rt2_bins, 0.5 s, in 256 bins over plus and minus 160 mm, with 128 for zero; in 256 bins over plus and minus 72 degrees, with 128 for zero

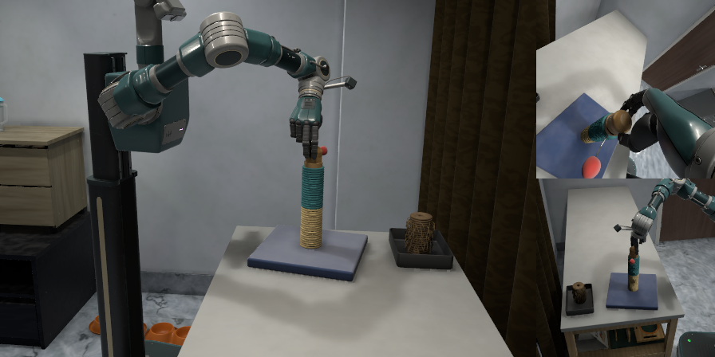R 525 -40 283, 0 0 -100, 10 -99 0, 33, tips 9 23 123, 25 73 126, 6 69 124, -10 40 58, -21 40 53. Base. Camera 819 -1362 574, -29 92 -26, 95 30 1

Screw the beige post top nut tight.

0 129 129 128 128 128 126 196 123 116 131 129 137 130 128 135 130 128 129 127 128 128 127 128 128 128
